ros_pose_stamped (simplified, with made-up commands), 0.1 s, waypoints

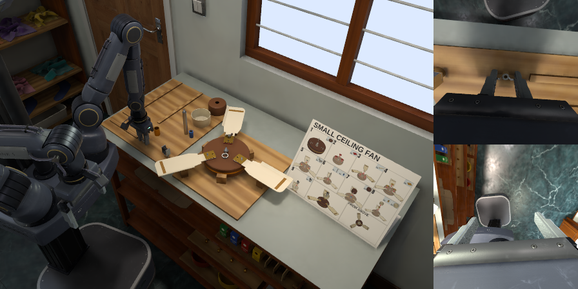R 395 -206 400, 0 0 -100, 0 -100 0, 110. L 149 388 30, 0 0 -100, -95 31 0, 32. Base. Camera 948 -627 1201, -29 66 -69, 92 39 -1
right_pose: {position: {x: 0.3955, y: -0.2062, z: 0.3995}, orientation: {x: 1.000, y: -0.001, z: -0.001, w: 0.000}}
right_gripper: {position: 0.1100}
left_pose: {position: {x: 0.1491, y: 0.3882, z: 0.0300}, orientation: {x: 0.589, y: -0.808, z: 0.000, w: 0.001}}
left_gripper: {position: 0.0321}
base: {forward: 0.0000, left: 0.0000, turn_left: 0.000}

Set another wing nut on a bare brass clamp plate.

right_pose: {position: {x: 0.3946, y: -0.2063, z: 0.3999}, orientation: {x: 1.000, y: -0.001, z: 0.000, w: 0.000}}
left_pose: {position: {x: 0.1600, y: 0.3889, z: 0.0713}, orientation: {x: 0.594, y: -0.804, z: -0.002, w: 0.003}}
left_gripper: {position: 0.0000}
base: {forward: 0.0007, left: -0.0002, turn_left: 0.000}
